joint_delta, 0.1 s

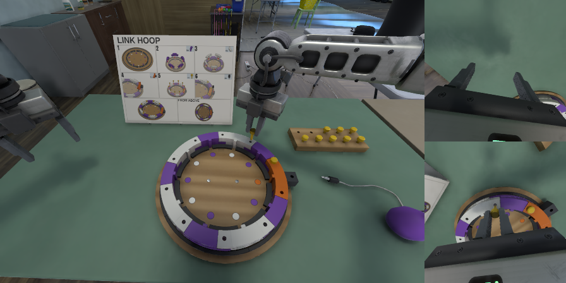R joints 97 30 -98 93 -84 85 96, 467 -108 98, 0 0 -100, -55 -83 0, 17. L joints 127 83 -122 113 -84 93 73, 361 391 130, 0 0 -100, 69 -72 0, 83. Torso joints 343. Base. Head 2 47. Camera 120 2 416, 68 2 -73, 3 -100 0

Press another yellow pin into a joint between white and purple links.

R496501498499497497499483 B500500500 E500500
